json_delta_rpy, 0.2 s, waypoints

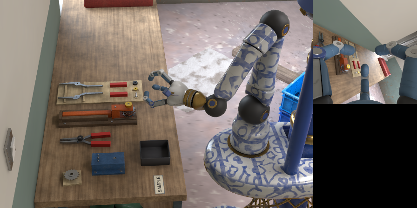R 441 -6 323, 81 -58 -7, -51 -76 41, 44, tips 0 -30 133, 26 15 132, -26 15 133. Base. Camera 545 1408 1375, -7 -78 -62, -100 8 1

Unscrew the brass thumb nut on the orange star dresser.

{"arm": {"position": {"x": 4.7, "y": -0.6, "z": 2.0}, "rotation": {"roll": 2.4, "pitch": -2.0, "yaw": 0.7}, "thumb": {"thumb_x": 0.0, "thumb_y": -0.4, "thumb_z": 0.5}, "index": {"index_x": 0.4, "index_y": 0.0, "index_z": 0.4}, "middle": {"middle_x": 0.3, "middle_y": 0.3, "middle_z": 0.5}}, "base": {"forward": 0.2, "left": 0.2, "turn_left": 0.0}}
